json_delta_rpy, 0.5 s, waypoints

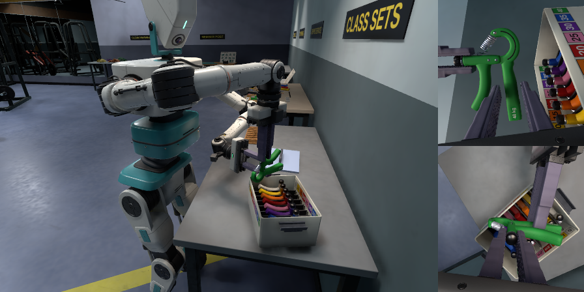R 461 -78 266, 0 0 -100, 41 91 0, 17. L 463 -22 194, 90 -43 1, -4 -9 -99, 34. Base. Camera 616 -768 606, -38 83 -40, 91 41 -1

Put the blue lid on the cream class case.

{"right": {"position": {"x": 1.7, "y": -0.8, "z": 38.4}, "rotation": {"roll": 0.0, "pitch": 0.0, "yaw": 2.5}, "grip": 0.00}, "left": {"position": {"x": -20.3, "y": 49.0, "z": -5.9}, "rotation": {"roll": -10.1, "pitch": 11.9, "yaw": -0.1}, "grip": 0.31}}
